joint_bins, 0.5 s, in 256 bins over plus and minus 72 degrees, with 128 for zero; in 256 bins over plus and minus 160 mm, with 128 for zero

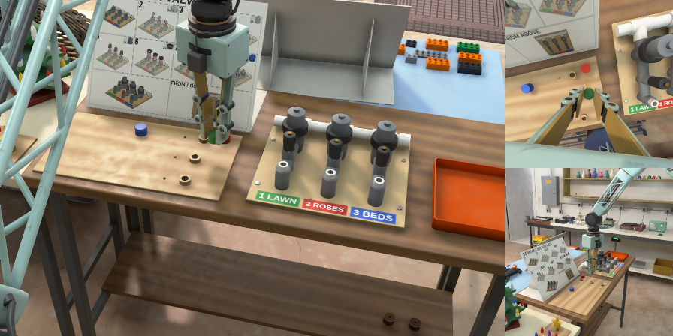R joints 25 51 94 0 35 20, 794 -358 883, 1 -1 -100, -71 -71 0, 26. Torso joints 177. Base. Camera -273 -190 1662, 75 -18 -63, -21 -98 3

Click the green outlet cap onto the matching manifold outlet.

140 119 135 128 130 116 24 128 128 128 128
